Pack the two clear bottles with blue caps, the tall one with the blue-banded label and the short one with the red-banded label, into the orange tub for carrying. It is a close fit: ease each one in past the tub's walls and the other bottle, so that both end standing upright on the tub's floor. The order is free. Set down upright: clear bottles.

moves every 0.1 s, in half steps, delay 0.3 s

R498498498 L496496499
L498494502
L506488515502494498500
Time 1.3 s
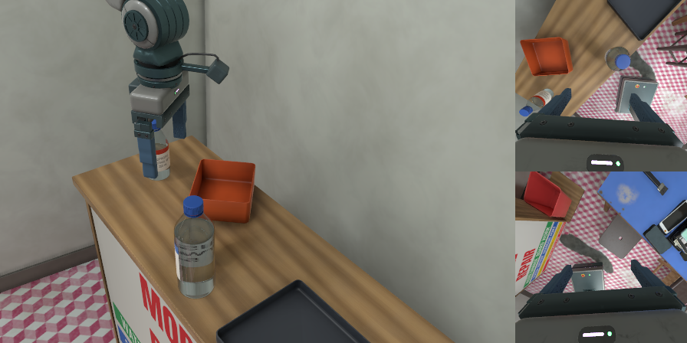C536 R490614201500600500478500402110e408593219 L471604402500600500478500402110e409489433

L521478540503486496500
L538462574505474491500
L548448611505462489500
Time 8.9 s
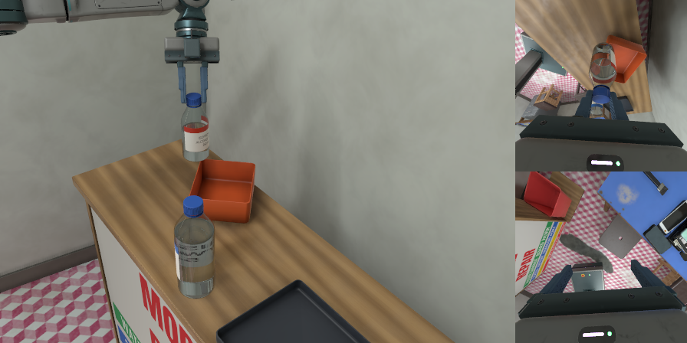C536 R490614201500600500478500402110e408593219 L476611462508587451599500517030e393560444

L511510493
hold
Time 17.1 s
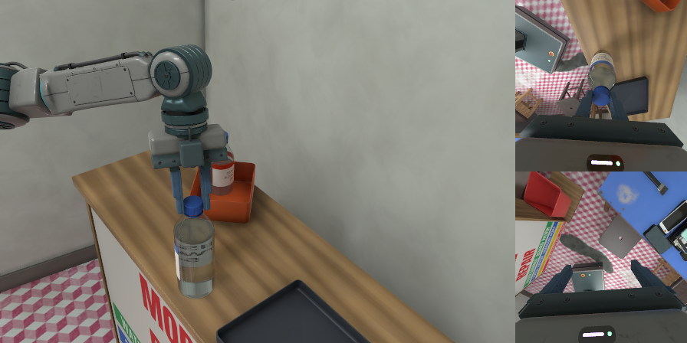C536 R490614201500600500478500402110e408593219 L483619387508597475595500530030e395592424

L500462514
L503444526500498500500
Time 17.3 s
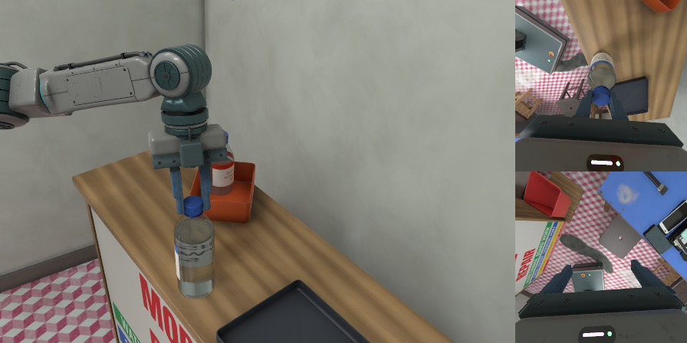C536 R490614201500600500478500402110e408593219 L483619387508597475595500530030e395592424

L508428545500494500500
L510416565502492500500
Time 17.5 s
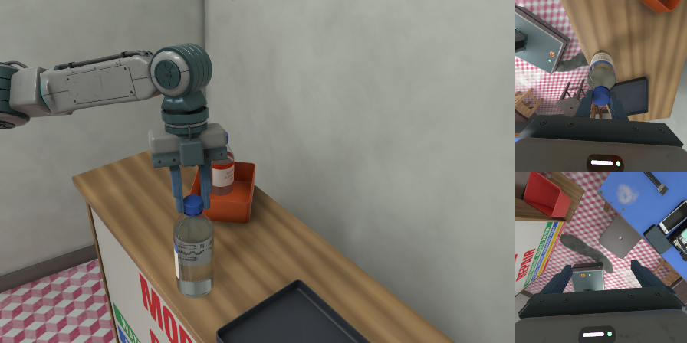C536 R490614201500600500478500402110e408593219 L483619388508597475595500530030e395592424

L515416587502488500500
L517422603502486500500
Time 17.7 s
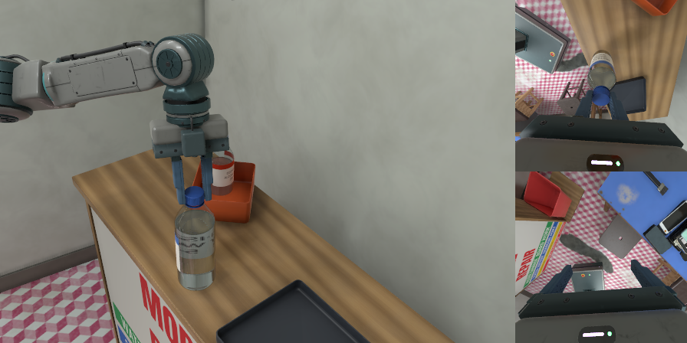C536 R490614201500600500478500402110e408593219 L484615390508597475595500530030e396590426

L521436614500482500500
L522450622500480500500
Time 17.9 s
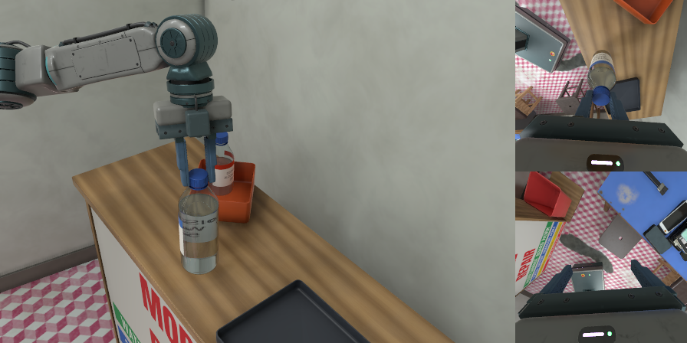C536 R490614201500600500478500402110e408593219 L485609395508597476595500532030e397585429

L522466626500480498500
L522478628502480498500
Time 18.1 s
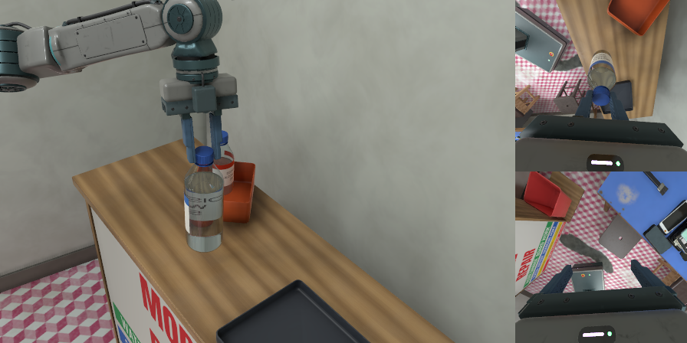C536 R490614201500600500478500402110e408593219 L487603403509597476593501536030e397579433

L522488624502482500500
L521494618502484500500
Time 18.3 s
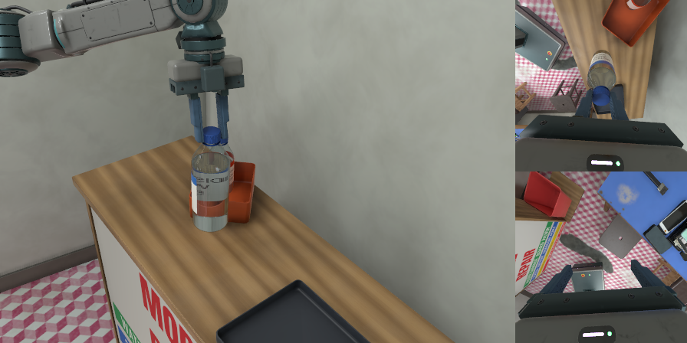C536 R490614201500600500478500402110e408593219 L489600413510597476591501541030e397573436

L517500603502488500500
L513508583502490500500
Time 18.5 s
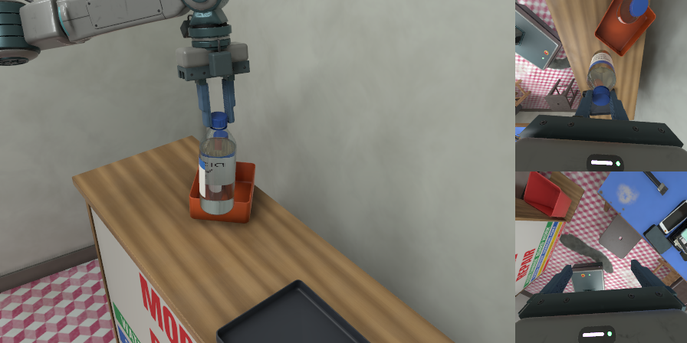C536 R490614201500600500478500402110e408593219 L491599423512597477589500546030e397569439

L507512556
L502512532500496500500
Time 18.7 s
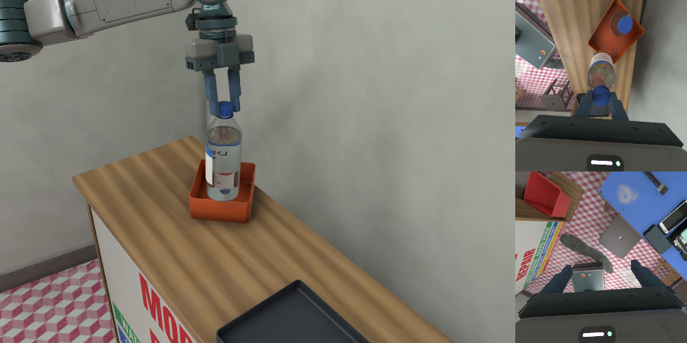C536 R490614201500600500478500402110e408593219 L493599433512597477587501550030e398567439

L498506512
hold
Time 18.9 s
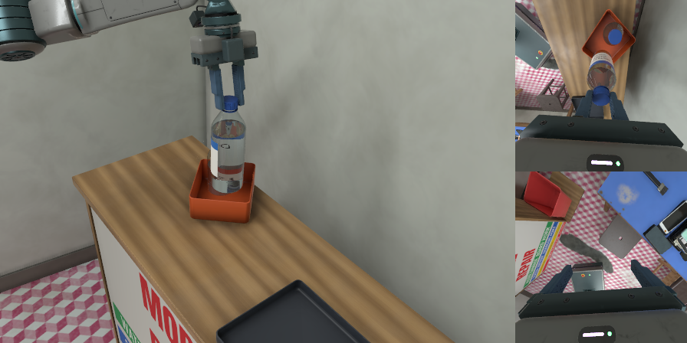C536 R490614201500600500478500402110e408593219 L495599438513597478586501552030e399567438

hold
L496494497
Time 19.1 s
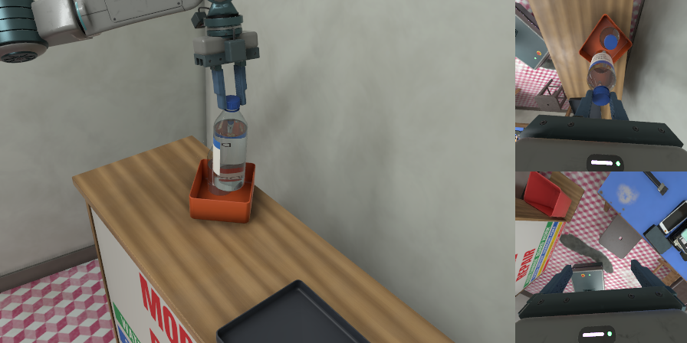C536 R490614201500600500478500402110e408593219 L495601442513597478585501553030e400567438

hold
hold
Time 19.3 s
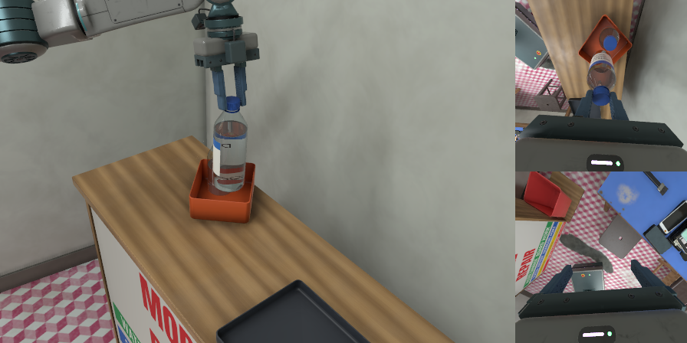C536 R490614201500600500478500402110e408593219 L495602443513597478585501553030e400567438

hold
hold
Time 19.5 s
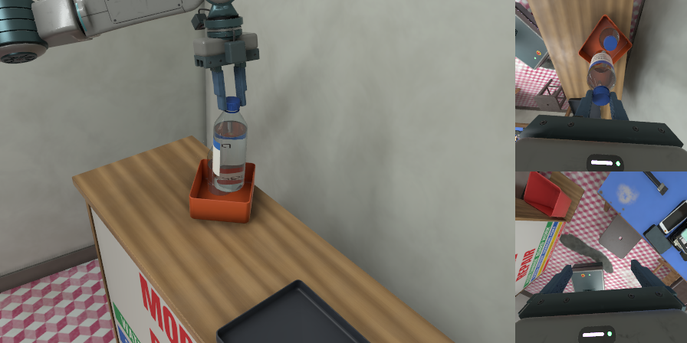C536 R490614201500600500478500402110e408593219 L495602443513597478585501553030e400567438

L494490497
hold
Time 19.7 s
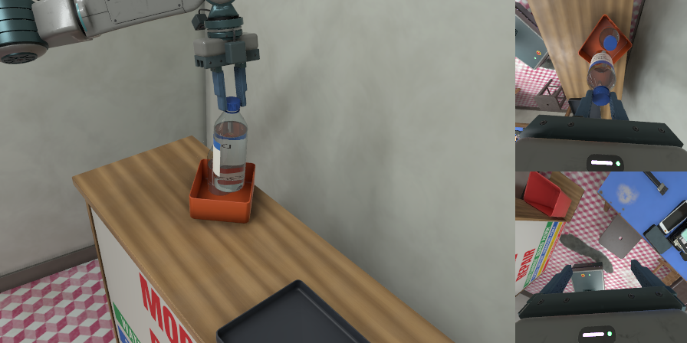C536 R490614201500600500478500402110e408593219 L496602443513597478585501553030e401567438

hold
hold
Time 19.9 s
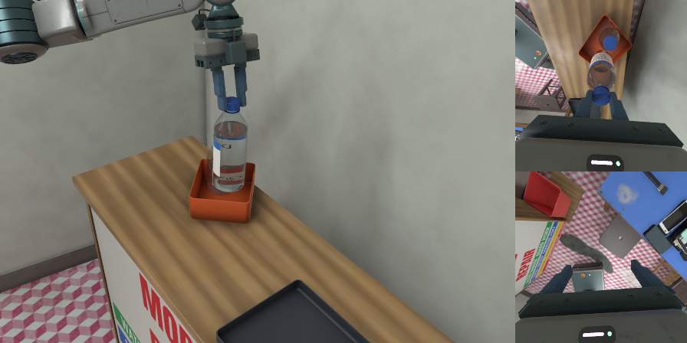C536 R490614201500600500478500402110e408593219 L496602443513597478585501553030e401567438

hold
L496498497
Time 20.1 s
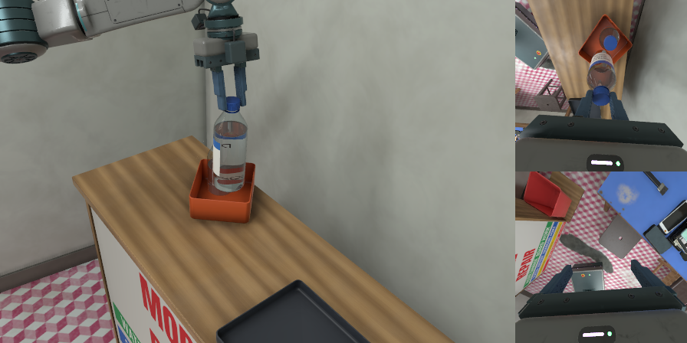C536 R490614201500600500478500402110e408593219 L495602443513597478585501553030e400567438

L498504496
L498518496
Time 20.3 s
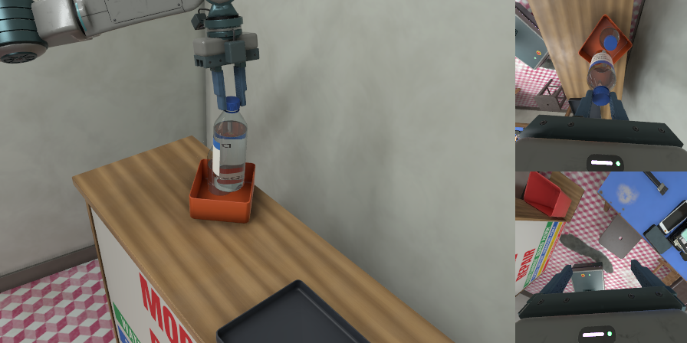C536 R490614201500600500478500402110e408593219 L495602443513597478585501553030e400567438

L498532498
L496544499
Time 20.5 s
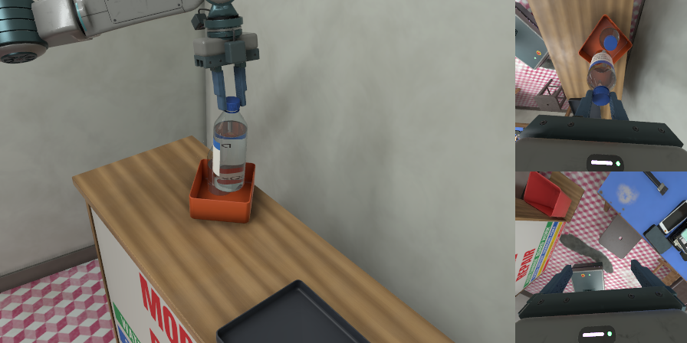C536 R490614201500600500478500402110e408593219 L495602443513597478585501553030e400567438

L496550499502498498500
L496548499
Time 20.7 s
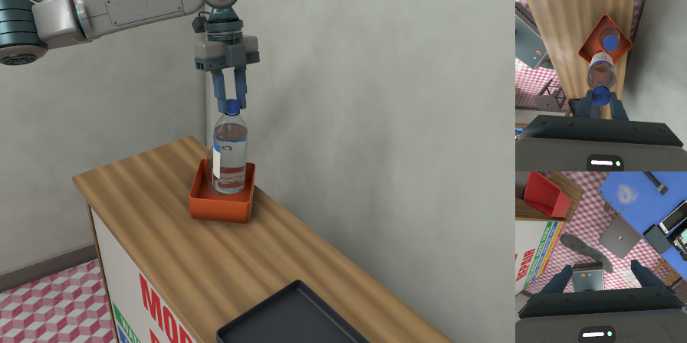C536 R490614201500600500478500402110e408593219 L496603442513597478585501553030e401568437

L496544499
L494534497
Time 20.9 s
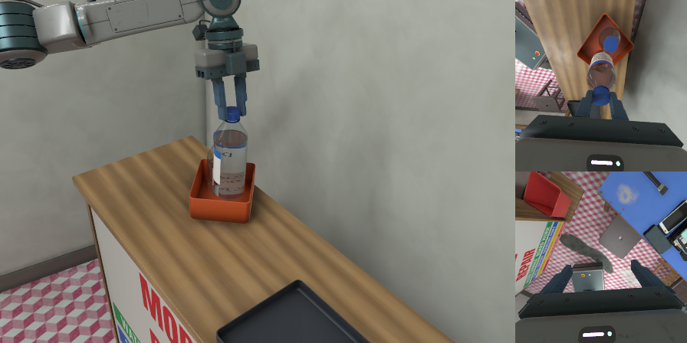C536 R490614201500600500478500402110e408593219 L496607442513597478585501553030e400569437

L496524497
L496514497
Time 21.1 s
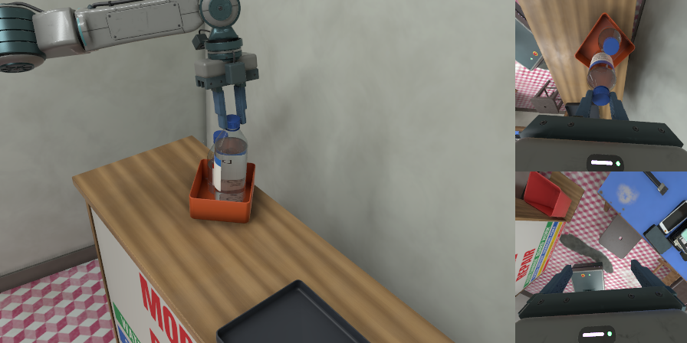C536 R490614201500600500478500402110e408593219 L496613443514597479584500554030e400571436

L496508499
L496502499
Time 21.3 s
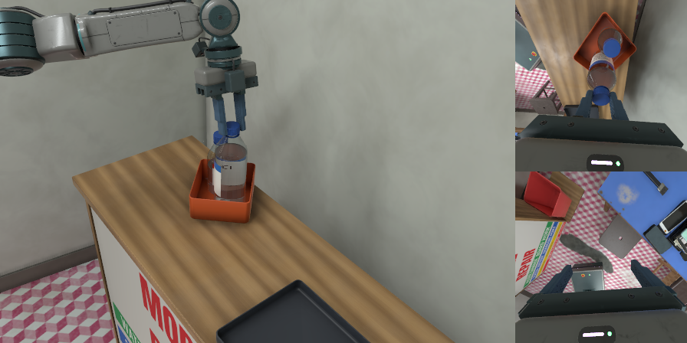C536 R490614201500600500478500402110e408593219 L496616443514597479584500554030e399572436

hold
hold
